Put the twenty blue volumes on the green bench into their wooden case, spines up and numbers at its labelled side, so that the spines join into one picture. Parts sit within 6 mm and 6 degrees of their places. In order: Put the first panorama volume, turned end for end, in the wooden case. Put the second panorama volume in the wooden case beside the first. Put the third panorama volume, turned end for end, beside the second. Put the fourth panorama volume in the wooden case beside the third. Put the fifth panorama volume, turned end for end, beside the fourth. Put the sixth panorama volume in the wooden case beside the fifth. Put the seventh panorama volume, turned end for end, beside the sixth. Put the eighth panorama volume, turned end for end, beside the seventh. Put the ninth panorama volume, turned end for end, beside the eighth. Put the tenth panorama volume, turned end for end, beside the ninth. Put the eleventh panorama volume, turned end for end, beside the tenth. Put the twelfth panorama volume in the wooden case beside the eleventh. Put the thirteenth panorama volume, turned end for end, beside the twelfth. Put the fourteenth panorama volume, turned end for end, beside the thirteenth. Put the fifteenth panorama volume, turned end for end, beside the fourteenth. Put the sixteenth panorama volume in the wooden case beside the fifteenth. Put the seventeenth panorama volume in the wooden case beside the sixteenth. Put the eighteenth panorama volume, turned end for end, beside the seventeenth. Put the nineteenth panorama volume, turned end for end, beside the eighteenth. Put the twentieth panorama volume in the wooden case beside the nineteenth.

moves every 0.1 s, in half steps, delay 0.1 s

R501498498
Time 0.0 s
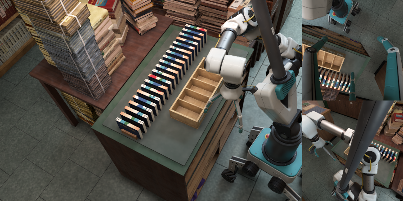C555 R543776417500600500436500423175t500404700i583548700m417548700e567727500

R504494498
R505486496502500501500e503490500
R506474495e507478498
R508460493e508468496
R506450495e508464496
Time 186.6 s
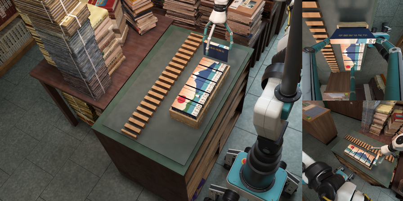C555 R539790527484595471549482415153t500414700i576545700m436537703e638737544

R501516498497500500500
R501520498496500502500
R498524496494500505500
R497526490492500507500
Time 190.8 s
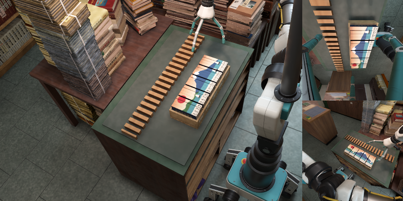C555 R525785533485595472549482415175t500390691i595555691m406554692e624730547

hold
hold
hold
hold
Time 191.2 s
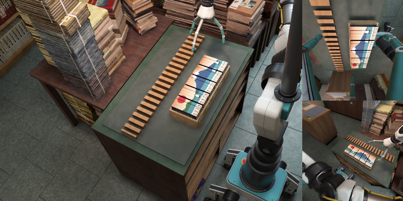C555 R525785533485595472549482415175t500390691i595555691m406554692e624730547

done
